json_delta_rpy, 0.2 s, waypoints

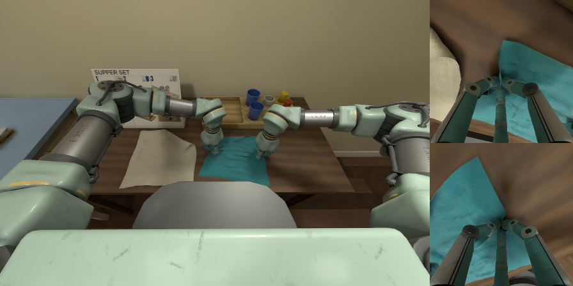R 429 -216 16, 1 -3 -100, -92 -38 1, 4, tips 0 -10 147, 8 5 148, -9 6 147. L 460 11 16, 1 3 -100, 79 -61 -1, 6, tips 0 8 148, 9 -6 148, -11 -8 148. Base. Head 0 55. Camera 96 -1 595, 57 0 -82, -1 -100 0

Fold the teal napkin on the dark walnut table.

{"right": {"position": {"x": 0.1, "y": 1.4, "z": -3.0}, "rotation": {"roll": 0.1, "pitch": 0.2, "yaw": 0.0}, "grip": 0.00, "thumb": {"thumb_x": 0.0, "thumb_y": 5.0, "thumb_z": -2.0}, "index": {"index_x": -8.0, "index_y": -4.0, "index_z": -4.0}, "middle": {"middle_x": 5.0, "middle_y": -3.0, "middle_z": -3.0}}, "left": {"position": {"x": -1.1, "y": -0.6, "z": -4.2}, "rotation": {"roll": 0.0, "pitch": 0.3, "yaw": -0.1}, "grip": 0.00, "thumb": {"thumb_x": 0.0, "thumb_y": -7.0, "thumb_z": -4.0}, "index": {"index_x": -10.0, "index_y": 6.0, "index_z": -6.0}, "middle": {"middle_x": 8.0, "middle_y": 6.0, "middle_z": -5.0}}, "base": {"forward": 0.0, "left": -0.1, "turn_left": 0.0}}
